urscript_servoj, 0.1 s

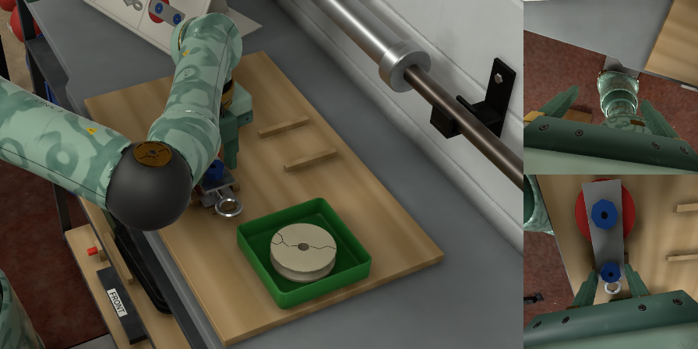R joints 83 61 -83 118 -135 106 108, 439 -281 71, 2 -1 -100, 100 8 2, 47. L joints 120 43 -94 140 139 -103 127, 316 146 201, 0 0 -100, 0 -100 0, 110. Torso joints 284. Camera 14 -1128 909, 38 64 -67, 86 -50 2
servoj([1.4561, 1.0686, -1.4402, 2.0563, -2.3564, 1.8519, 1.8876]) # right
rq_move(145) # right
servoj([2.0949, 0.7571, -1.6442, 2.4420, 2.4286, -1.7942, 2.2228]) # left
rq_move(0) # left
set_torso([0.284])

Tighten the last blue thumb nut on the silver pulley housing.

servoj([1.5104, 1.0973, -1.4154, 2.0861, -2.3238, 1.9099, 1.8559]) # right
rq_move(52) # right
servoj([2.0953, 0.7566, -1.6441, 2.4426, 2.4287, -1.7939, 2.2238]) # left
